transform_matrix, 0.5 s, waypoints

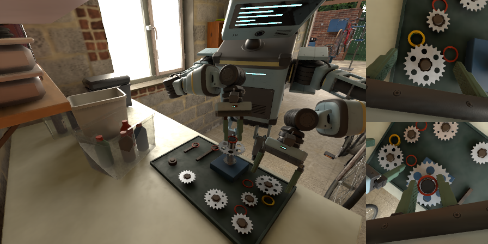R 538 61 155, 37 20 -91, 53 -85 3, 34. L 563 200 56, 53 -19 -83, -34 -94 0, 100. Base. Camera 1036 187 480, -74 -49 -46, -53 85 -5
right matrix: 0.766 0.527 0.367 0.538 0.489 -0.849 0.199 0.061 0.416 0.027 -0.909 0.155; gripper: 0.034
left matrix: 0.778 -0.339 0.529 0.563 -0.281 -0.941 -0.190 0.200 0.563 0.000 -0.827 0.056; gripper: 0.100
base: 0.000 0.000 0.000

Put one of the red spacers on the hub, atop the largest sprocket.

right matrix: 0.769 0.528 0.361 0.537 0.494 -0.849 0.188 0.060 0.405 0.034 -0.914 0.149; gripper: 0.029
left matrix: 0.778 -0.340 0.529 0.561 -0.281 -0.941 -0.191 0.199 0.562 0.000 -0.827 0.046
